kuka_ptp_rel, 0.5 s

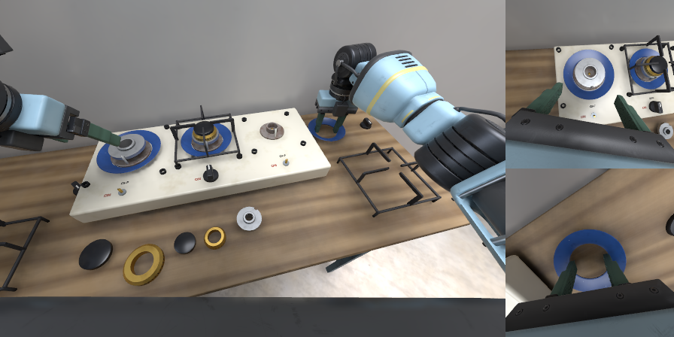R joints 109 18 -67 41 -110 95 23, 686 -242 12, -1 1 -100, -4 -100 -1, 50. L joints 125 75 -76 132 -99 86 52, 466 320 171, 50 -4 -87, -9 -100 -1, 96. Torso joints 372. Base. Head 0 52. Camera 200 2 417, 62 0 -79, 0 -100 0

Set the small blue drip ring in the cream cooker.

R: PTP_REL {A1 1.20, A2 0.72, A3 0.32, A4 2.21, A5 0.54, A6 2.03, A7 1.33}
R: GRIP(52.6)
L: PTP_REL {A1 0.02, A2 0.48, A3 0.09, A4 0.29, A5 0.13, A6 -0.14, A7 -0.13}
